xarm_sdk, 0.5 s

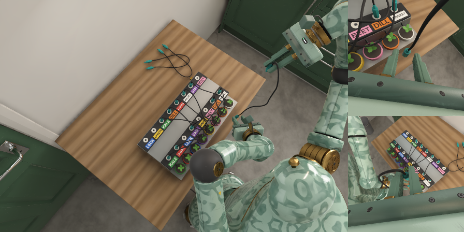R 441 -209 461, 20 67 -72, 96 -28 0, 12. L 392 -183 117, 64 -40 -66, -53 -85 1, 30. Base. Camera 364 261 1030, 22 -24 -95, -63 -78 5
right.set_servo_cartesian([441.3, -209.1, 460.5, 179.8, -44.0, 74.0])
right.set_gripper_position(96)
left.set_servo_cartesian([391.8, -183.3, 116.9, 179.2, -48.7, -31.2])
left.set_gripper_position(230)
base.move(0.0, 0.0, 0.0)

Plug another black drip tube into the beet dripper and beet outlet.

right.set_servo_cartesian([441.2, -208.8, 460.6, 179.8, -44.0, 74.0])
right.set_gripper_position(3)
left.set_servo_cartesian([405.4, -191.5, 116.5, 179.2, -48.9, -31.2])
